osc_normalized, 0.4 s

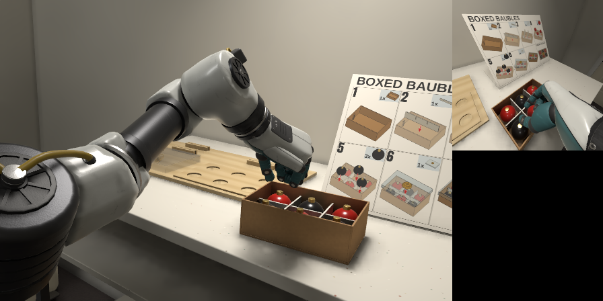R 529 -495 108, 47 28 -84, 50 -87 -1, 8, tips 16 30 125, 15 63 126, 7 43 74, -10 40 66, -22 39 60. Base. Camera -86 -769 315, 82 51 -25, 54 -84 5

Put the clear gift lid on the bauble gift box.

[0.019, 0.045, 0.045, 0.002, 0.001, 0.028, 0.77, -0.006, -0.026, 0.000, -0.002, 0.026, 0.000, 0.000, 0.000, 0.000, 0.000, 0.000, 0.000, 0.000, 0.000, 0.000, 0.000, 0.000, 0.000]
